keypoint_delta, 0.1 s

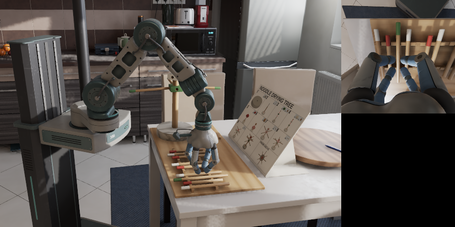R 122 616 1128, 0 100 0, 56 0 83, 26, tips 0 -23 157, 22 0 157, 0 22 157, -22 0 157. Base. Camera 1439, 0 34 94, 100 -1 0

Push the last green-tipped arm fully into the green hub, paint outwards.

R500523501499501496504501503t500500500i501500500m500501500r499500500 B500500500
